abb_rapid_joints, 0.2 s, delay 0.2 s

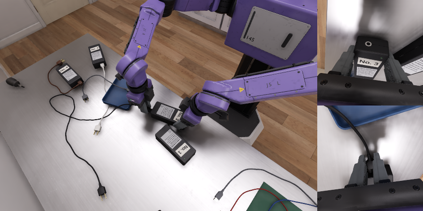R joints 105 30 70 65 81 99 73, 624 -195 25, -1 8 -100, -95 -31 -1, 17. L joints 119 7 52 78 -25 -52 -13, 570 -61 29, 13 -40 -91, 95 30 0, 60. Torso joints 635. Camera 826 115 594, -36 -41 -84, -69 72 -6
T_ROB_R: MoveAbsJ [104.9,29.5,69.7,64.7,81.4,99.0,73.2], vmax, fine, tool0;
T_ROB_R: g_MoveTo 16.7;
T_ROB_L: MoveAbsJ [119.4,7.2,51.7,77.6,-25.5,-52.4,-12.9], vmax, fine, tool0;
T_ROB_L: g_MoveTo 59.7;
Set_torso [634.8];

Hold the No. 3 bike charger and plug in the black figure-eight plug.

T_ROB_R: MoveAbsJ [104.8,29.2,70.0,65.5,81.5,98.8,74.3], vmax, fine, tool0;
T_ROB_R: g_MoveTo 0.0;
T_ROB_L: MoveAbsJ [119.3,7.1,51.7,77.5,-25.4,-52.5,-13.0], vmax, fine, tool0;
T_ROB_L: g_MoveTo 49.4;
